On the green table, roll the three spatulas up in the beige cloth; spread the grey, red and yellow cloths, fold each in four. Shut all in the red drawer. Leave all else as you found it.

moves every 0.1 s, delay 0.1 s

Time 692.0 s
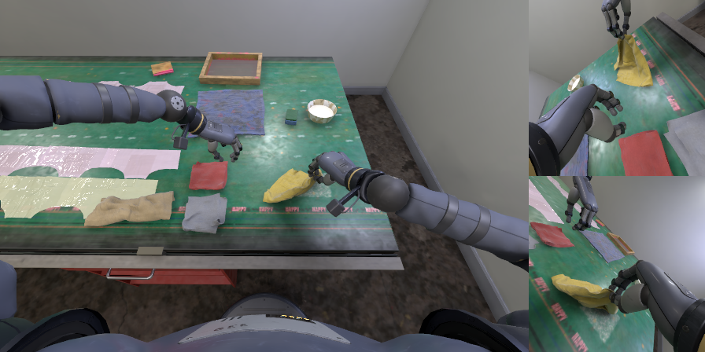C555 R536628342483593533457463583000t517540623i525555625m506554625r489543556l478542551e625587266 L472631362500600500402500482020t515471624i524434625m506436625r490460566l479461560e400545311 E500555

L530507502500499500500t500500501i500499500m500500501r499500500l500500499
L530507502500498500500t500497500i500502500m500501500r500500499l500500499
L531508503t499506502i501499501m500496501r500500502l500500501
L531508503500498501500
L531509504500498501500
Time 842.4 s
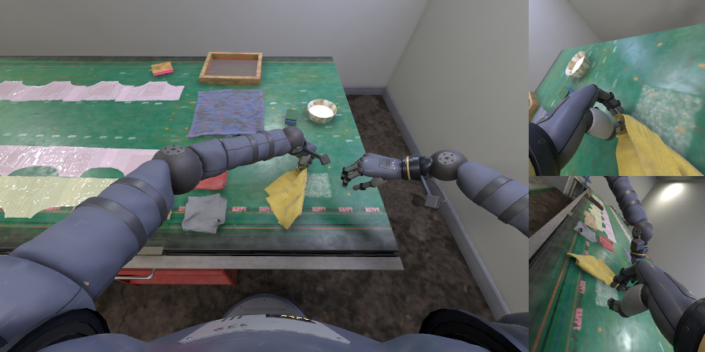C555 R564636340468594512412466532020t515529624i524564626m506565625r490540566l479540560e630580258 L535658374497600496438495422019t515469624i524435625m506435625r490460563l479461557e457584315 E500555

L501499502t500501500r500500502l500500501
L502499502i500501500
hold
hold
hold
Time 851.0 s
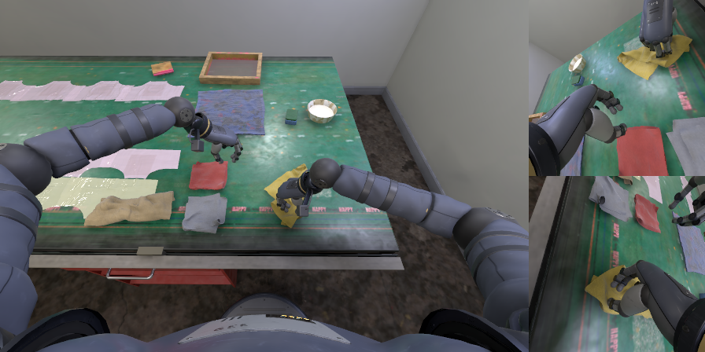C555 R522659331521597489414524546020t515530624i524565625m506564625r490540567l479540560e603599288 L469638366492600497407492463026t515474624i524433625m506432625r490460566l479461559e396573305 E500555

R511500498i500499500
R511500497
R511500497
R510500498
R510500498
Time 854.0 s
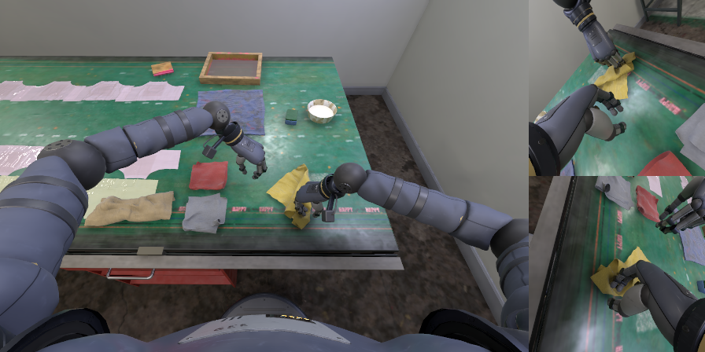C555 R535659328521597489414524546019t515530625i524564625m506564625r490540567l479540560e613595281 L488645357490599503404490525020t515470625i524436625m506436625r490460566l478461560e413579313 E500555

Rm499501500 L514509495500501500500
R500502499 L515511496
L515513496
Ri500502500m500501500 L514515496
Ri500503500 L512513497e510503502
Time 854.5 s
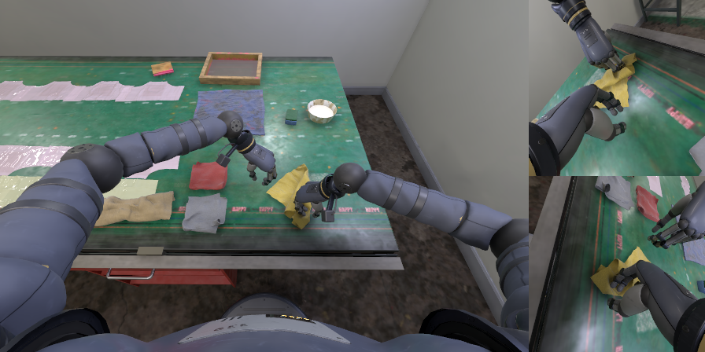C555 R535659328521597489414524546019t515530625i524564625m506564625r490540567l479540560e612595281 L496651354490599503404490526020t515470625i524436625m506436625r490460566l478461560e419582314 E500555

L509509498e508501502
R501501500m501501500 L505504499
hold
Ri500502501
R500502500m500500501
hold
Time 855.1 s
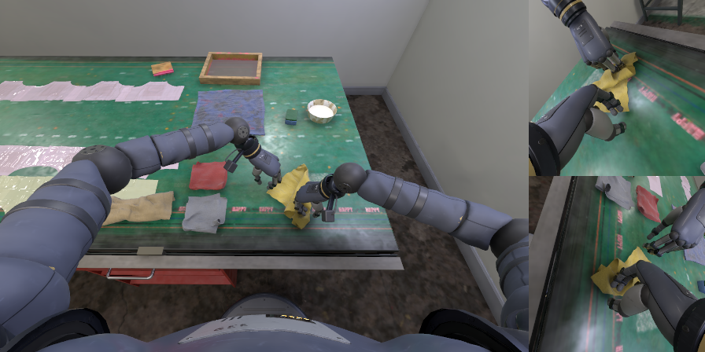C555 R535659328521597489414524546020t515530625i523564625m507565625r490540567l479540560e613595281 L500655353490599503404490526020t515470625i524436625m506436625r490460566l478461560e423583314 E500555

L501502500
L503505499
L505508497
Ri501503501 L505509496
L504508497500499501500
L504506498
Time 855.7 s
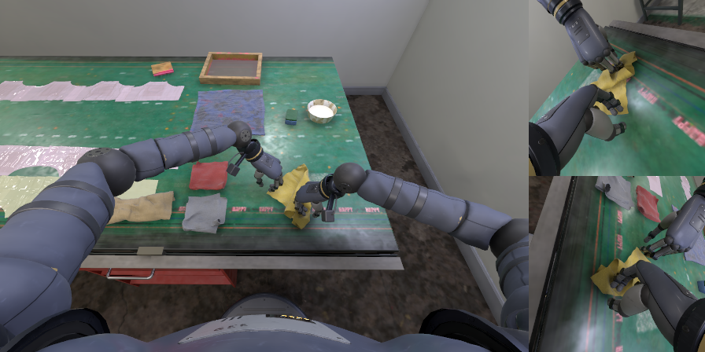C555 R535659328521597489414524546019t515530625i523564625m506564625r490540567l479540560e612595281 L501657352490599503404490526020t515470625i524436625m506436625r490460566l478461560e424585314 E500555

L502504499500500500500
hold
R500501499
hold
Ri500504501
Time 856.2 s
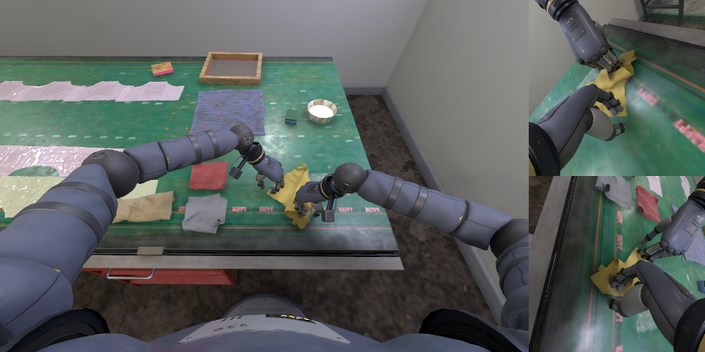C555 R535659328521597489414524546020t515530625i524564625m506565626r490540567l479540560e613595281 L502659351490599503404489526020t515470625i524436625m506436625r490460566l478461560e425586314 E500555

L500500500
L500502500
L500503500
R500502500 L500503500
hold
L499503500
Ri501503501m499500500 Lm500499500
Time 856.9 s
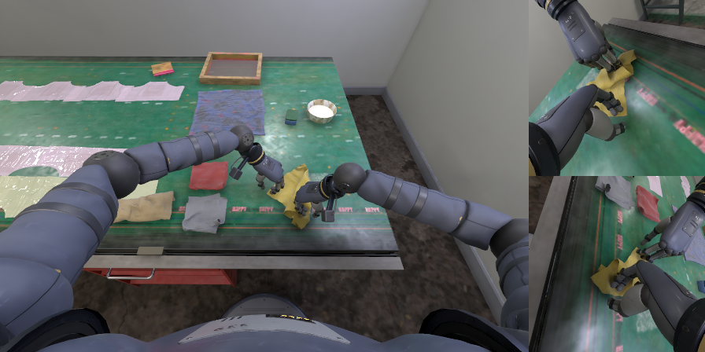C555 R535659328521597489414524546020t515530625i523564626m506565626r490540567l479540560e612595281 L502660352490599503404490526019t515470625i524436625m506436625r490460566l478461560e426587314 E500555

L499503501
hold
Rm500500499
Ri501504500
Li500498501
Lm500498501
Rm501500501 L497503502
Ri501503501 L495503503
R500502500 L493503505500498501500
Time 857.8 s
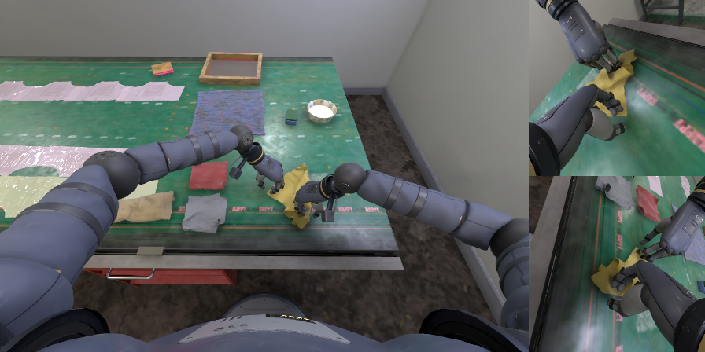C555 R535659328521597489414524546020t515530625i524565625m506565625r490540567l479540560e612595281 L502660352490599502404490526020t515470625i524436626m506435626r490460566l478461560e426587314 E500555

Rm500499500 L491503507
L489504509501498501500m499501500
L489504510501498500500m500501500
Ri500502501 L489503510501498501500i499506499
L489503509500498501500i498507499
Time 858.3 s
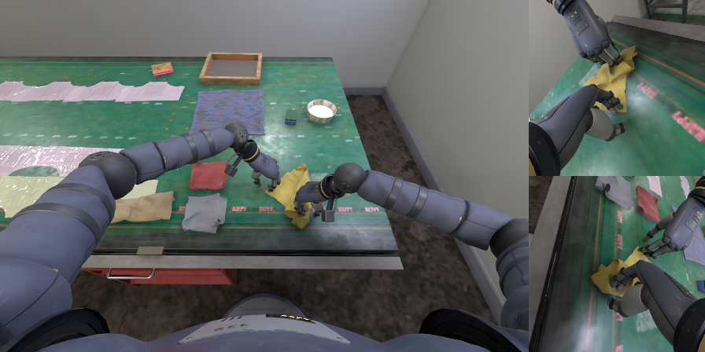C555 R535659328521597489414524546020t515530625i524565625m507564625r490540567l479540560e612595281 L499659355491600502403491523023t515470625i525430627m506435626r490460566l478461560e424587314 E500555

L489503508500498501500i498509498m500501499
L489503507501498501500
L489502508501498501500i499506498
Rm500501500 L492501507500498500500i500499500
L493501507500498500500
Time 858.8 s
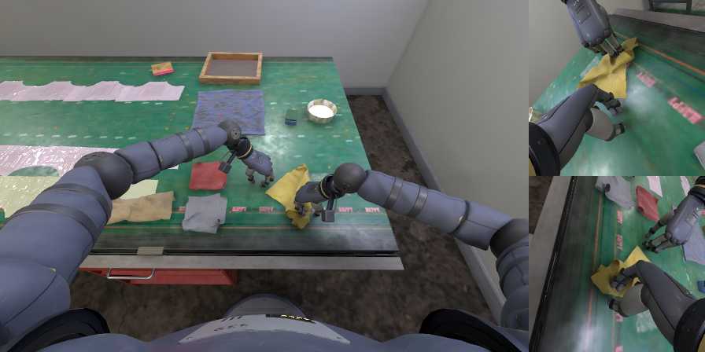C555 R535659328521597489414524546019t515530625i524564625m507564625r490540567l479540560e613595281 L493660359490599502403489520018t515470625i523439624m506436625r490460566l478461560e422586313 E500555

L492502506500498500500i501497501
Ri501504501 L491503507500498501500
L491503507500498501500
L490504508
L489504508500498501500
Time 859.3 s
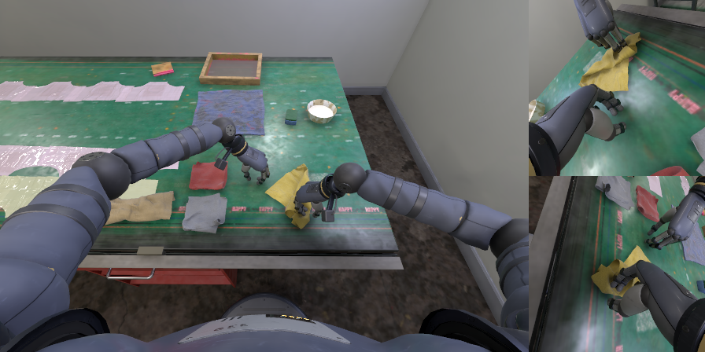C555 R535659328521597489414524546020t515530625i524564626m507564625r490540567l479540560e612595281 L490660362490599501402490516020t515470625i524434626m506436625r490460566l478461560e421586313 E500555

L489504507501498501500
L489504507501498501500
L491504507i499504499
Ri500503500 L492503506500499501500
hold
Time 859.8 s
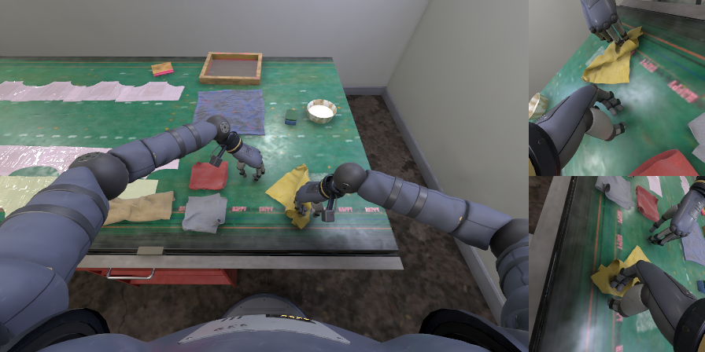C555 R535659328521597489414524546020t515530625i524564625m507564625r490540567l479540560e612595281 L485660365490599502401490513020t515470625i524435625m506436625r490460566l478461560e420586313 E500555

Li499503500
hold
hold
R500496500500500501500t500497500i501505501m500503500 L498498501
R501490500501500502500t500490500i500514501m499512500 L498493501i499502499
R501485500502500503500t500490500 L500487500500499500500i500499500
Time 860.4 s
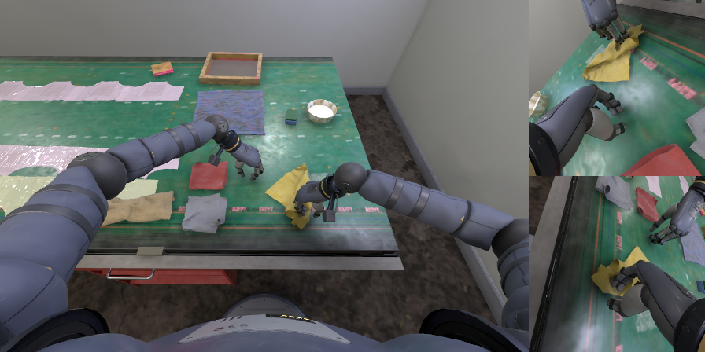C555 R535658327520597489414523546024t515528625i524568626m507566625r490540567l479540560e613594281 L484659365489599502401489513019t515470625i523438625m506436625r490460566l478461560e420586312 E500555

R501482499502500504500i500505500m500506500 L501485499
R500484499502500505500i500498499 L502487497500499500500
R500489500503499506500 L503491496500498500500i501499500
R499492501503497506500 L506493492500496500500
R498494501503496506500 L509493487500493500500
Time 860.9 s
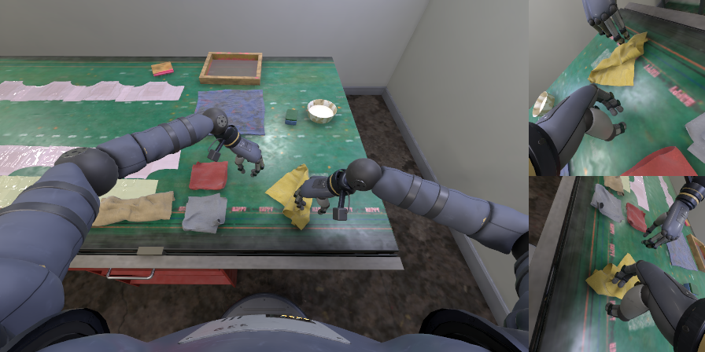C555 R535650328511599494412513546040t515519625i524574625m506575625r490540567l479540560e617591278 L486653364489599501401489510019t515470625i524436625m506436625r490460566l478461560e417583313 E500555

R497495501503494507500 L512494484500491500500
R497496501503493507500 L514495481500490500500
R498497501502494506500 L513497482500491500500e492495499
R498499501501496505500 L510499486500493500500
R499500501501498502500 L506500492
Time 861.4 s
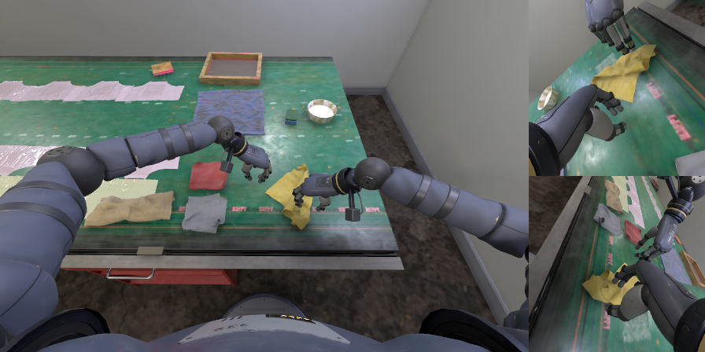C555 R533647329500600500407500536040t515519625i524574625m506575625r490540567l479540560e620589275 L492650355489599500401489493020t515470625i524436625m506436625r490460566l478461560e412581312 E500555

hold
hold
R496501501500495500500t500505500i500497500m500496500
R493502502500490501500t500506500i500496500m500495500
R491503503500487501500i500496500m500495500
